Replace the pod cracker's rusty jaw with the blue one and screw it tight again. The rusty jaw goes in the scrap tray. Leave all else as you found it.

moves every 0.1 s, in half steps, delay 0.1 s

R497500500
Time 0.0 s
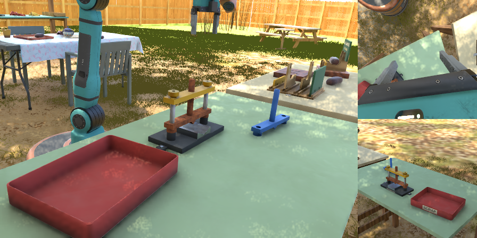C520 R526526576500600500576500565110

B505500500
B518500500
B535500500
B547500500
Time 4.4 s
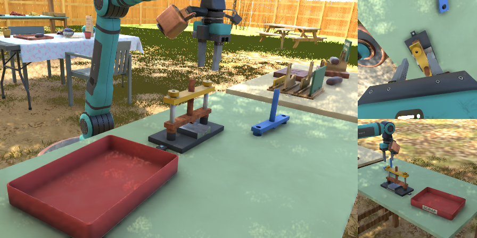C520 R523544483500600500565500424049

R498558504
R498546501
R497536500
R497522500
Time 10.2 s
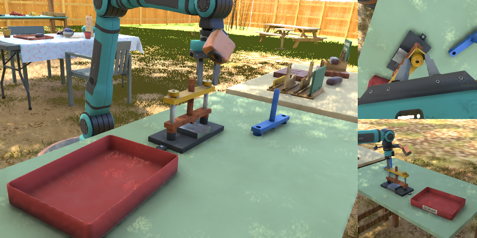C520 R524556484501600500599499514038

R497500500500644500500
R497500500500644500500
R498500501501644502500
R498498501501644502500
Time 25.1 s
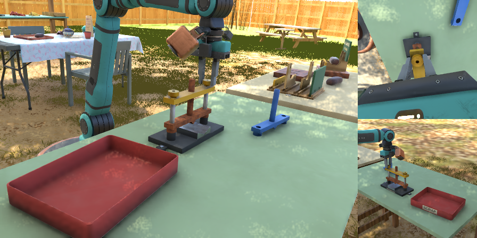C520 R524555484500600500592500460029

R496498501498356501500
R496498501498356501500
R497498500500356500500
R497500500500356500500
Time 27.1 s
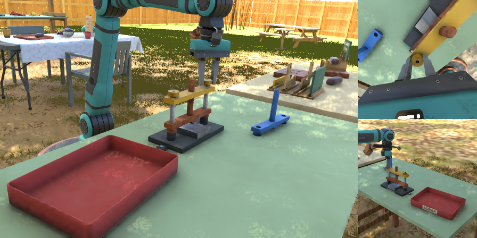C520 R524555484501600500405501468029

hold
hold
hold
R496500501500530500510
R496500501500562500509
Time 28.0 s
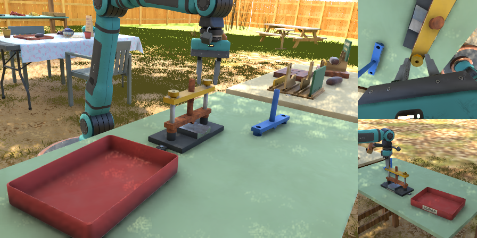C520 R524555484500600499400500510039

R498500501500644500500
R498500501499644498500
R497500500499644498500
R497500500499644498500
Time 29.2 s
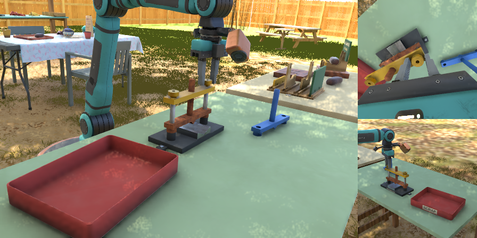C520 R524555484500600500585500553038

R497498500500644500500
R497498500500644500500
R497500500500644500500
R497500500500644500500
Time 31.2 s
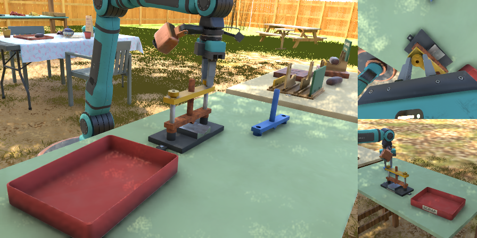C520 R524555484500600500542500409029

R497496500500356500500
R496496501500356500500
R496496501498356501500
R496496501498356501500
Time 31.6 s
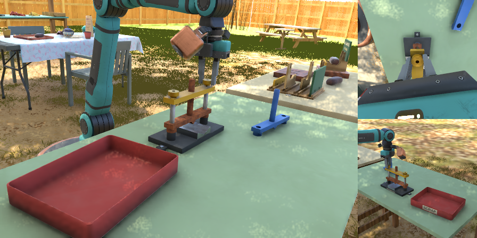C520 R524555484500600500595500470029

R496496501498356501500
R496496501500356500500
R496496501500356500500
R496496501500356500500
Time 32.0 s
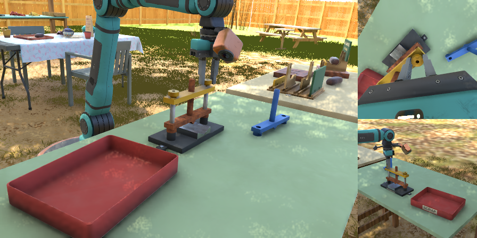C520 R524555484500600500586500550029

R496494501500356500500
R496494501500356500500
R496494501498358501500
R496494501498358501500
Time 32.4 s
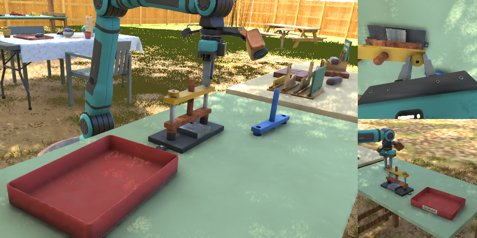C520 R524555484500600500521500598029

R496494501498356501500
R496494501500356500500
R496494501500356500500
R496494501501356502500
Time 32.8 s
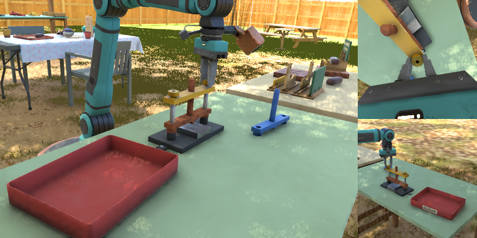C520 R524555484500600499442501582029

R496492501501356502500
R497496500501358502500
R497498500501374502500
R497500500500396500500
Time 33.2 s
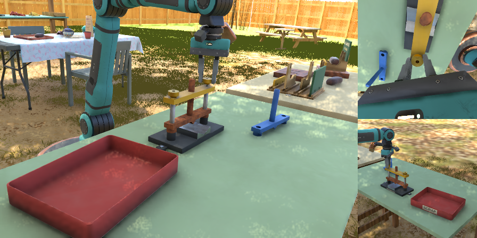C520 R524554484500600500401500513029

R497500500500432500500
hold
hold
hold
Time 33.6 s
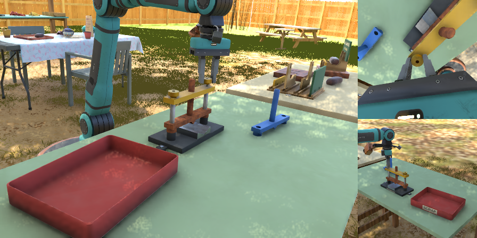C520 R524554484500600500406500466029

hold
hold
R498482501500504500500
R499468506500510500500
R505460516500522500500
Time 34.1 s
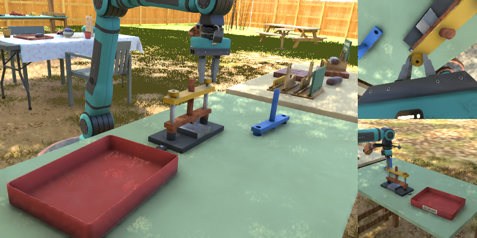C520 R524553484500600500406500466029

R509466533500536500500
R520488555500554500500
R528512576500570500500
R534540591499582498500
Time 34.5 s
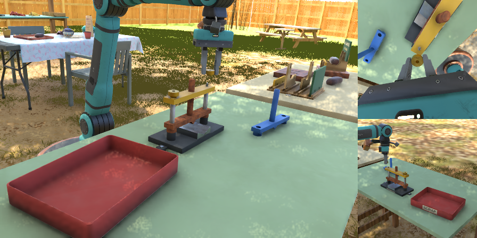C520 R526549490500600500401500488029

R535562593499592498500
R533584587500596497500
R529598578500598497500
R524610564500598497500
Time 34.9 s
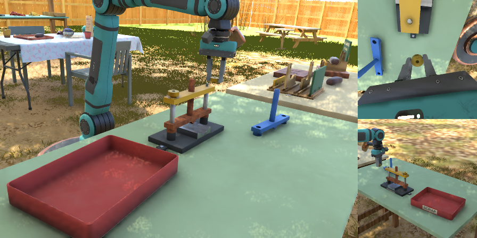C520 R532559504499600499408500539029

R518616551500598497500
R511616536500592497500
R506606523500582497500
R501584512502560499500
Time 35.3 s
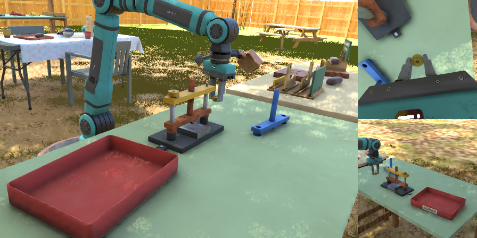C520 R536578513500600499442500582029

R499562506500536500500
R497544502
R498532501
R497520500
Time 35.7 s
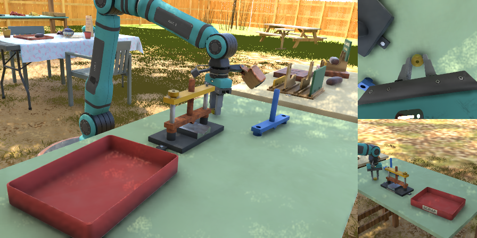C520 R536589514500600500461500592029

R497510500
hold
hold
R497500500500500500519
hold
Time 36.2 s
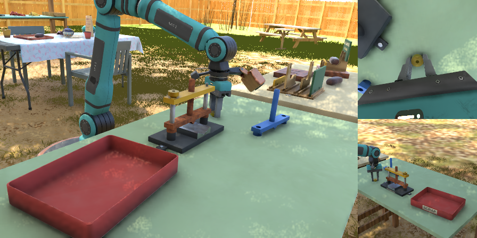C520 R536591514500600500461500592029

hold
hold
R498488501
R498468501500502500500
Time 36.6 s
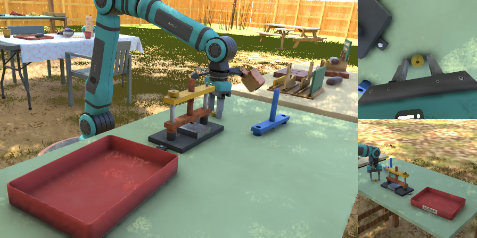C520 R536591514500600500461500592048

R497436500500522500500
R494406495500556500500
R491382487499588498500
R484370477499608498500
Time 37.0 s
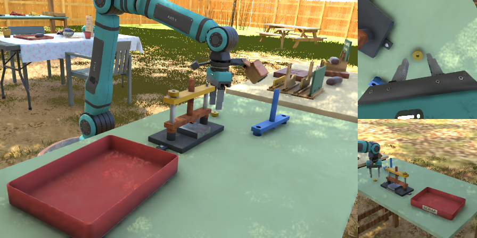C520 R536580513500600500478500598048

R476368463499614498500
R466374450500618500500
R457384434500618500500
R450396420500618500500
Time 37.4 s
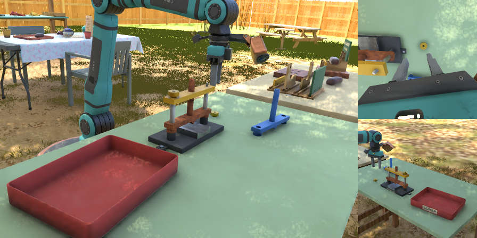C520 R532559507500600500542500591048

R442412406500618500500
R437428395500618500500
R432446389500618500500
R428460384498618501500
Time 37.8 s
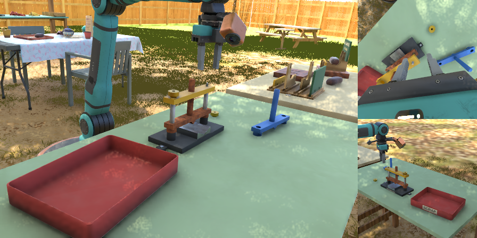C520 R523544492500600500590499544048

R426474381498618501500
R425488376498620501500
R425502376498620501500
R425518376500618500500
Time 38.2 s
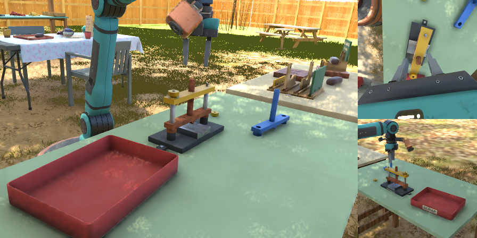C520 R512540472501600500597499476048

R429534386500614500500
R436546398500606500500
R452554424501586502500
R469558453500558503500
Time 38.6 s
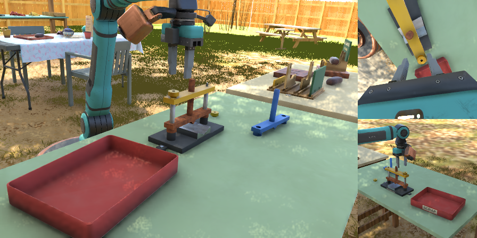C520 R501545454501600500563499423048

R485556479498532501500
R493550493498514501500
R496536498
R497522500
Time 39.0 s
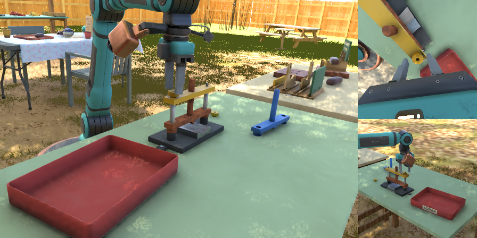C520 R498554450500600499546500411048

hold
hold
hold
R497500500500474500460
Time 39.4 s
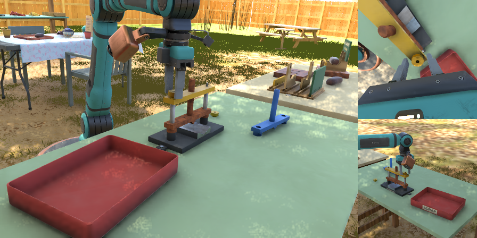C520 R498556449500600499546500411048

R497500500500444500460
R497500500500410500467
R497500500500386500500
R497500500500372500500
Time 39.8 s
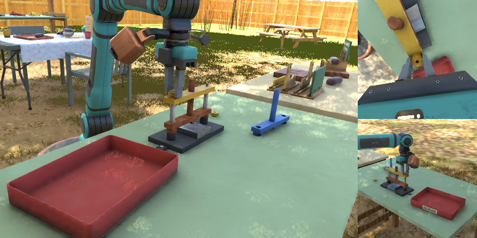C520 R498556449500600499573500432027

R497500500500366500500
R497500500500366500500
R496500501500366500500
R496500501500366500500
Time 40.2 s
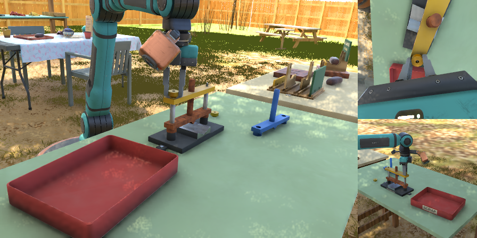C520 R498556449500600499600500501027

R496500501501366502500
R496500501501366502500
R496500501498366501500
R496500501498366501500
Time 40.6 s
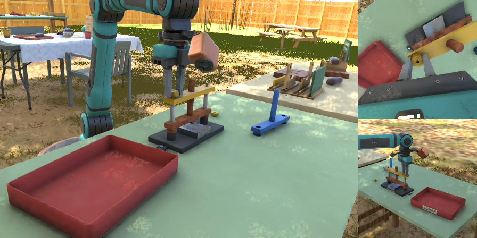C520 R499556449500600500571500571027

R496500501498366501500
R497500500498366501500
R497500500498364501500
R497500500498364501500
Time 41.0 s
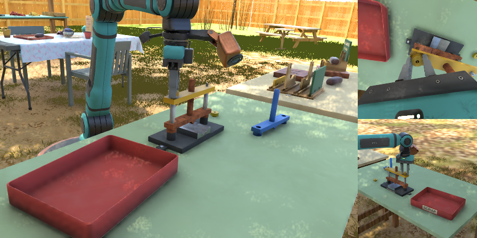C520 R499556449501600500501500600027

R497500500498366501500
R497500500498366501500
R497500500498366501500
R497500500498366501500
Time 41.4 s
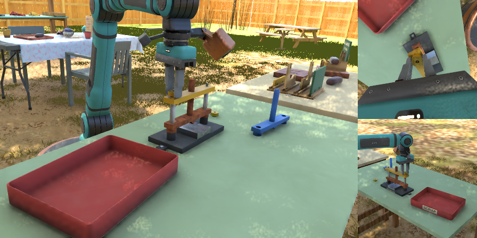C520 R499556449500600500431500572027

R497500500498368501500
R497500500498382501500
R497500500498402501500
R497500500498436501500
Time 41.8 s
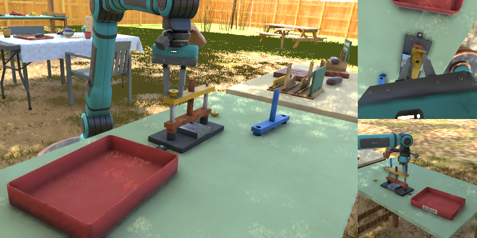C520 R499556449500600500400500508027

hold
hold
hold
hold
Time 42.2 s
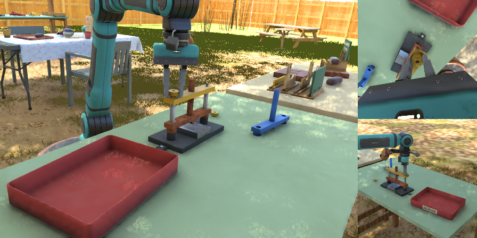C520 R498556449500600500401500487027

R497500500500528500511
R497500500500560500500
R497500500500596500500
R496500501500622500500
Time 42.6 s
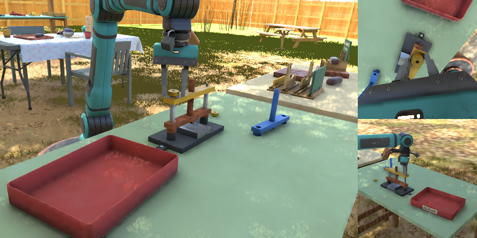C520 R499556449500600500400500506038

R496500501500636500500
R496500501499642498500
R497500500499644498500
R498500501499644498500
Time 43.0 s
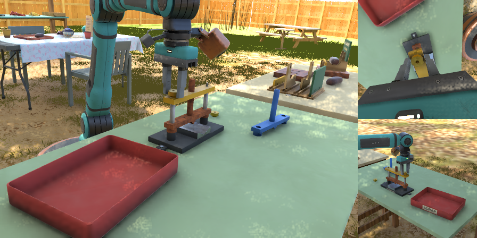C520 R498556449500600500433500574038

R498500501499644498500
R498500501500644500500
R497498500500644500500
R497498500500644500500
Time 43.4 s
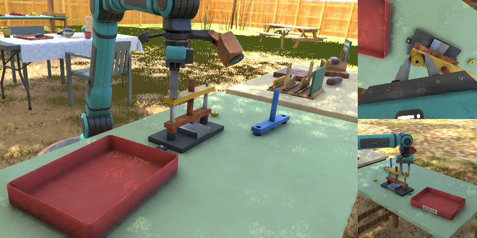C520 R499556450500600500510500600038

R497498500499644498500
R497500500499642498500
R496500501499642498500
R496500501500644500500
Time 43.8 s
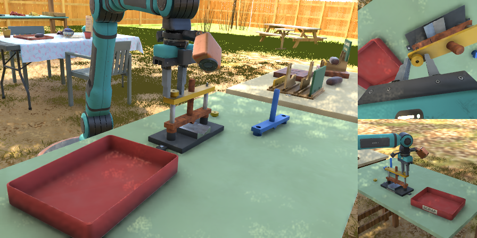C520 R499556449501600500580500560038

R497500500500644500500
R498500501500644500500
R498500501500644500500
R498498501501644502500
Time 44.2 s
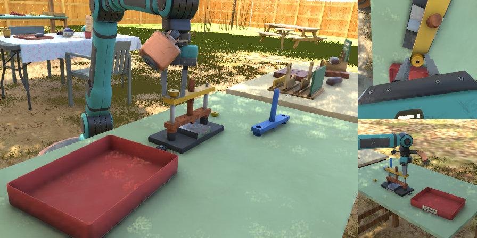C520 R498556449501600500598499482038

R497500500501644502500
R497500500501644502500
R497500500500644500500
R497500500500644500500
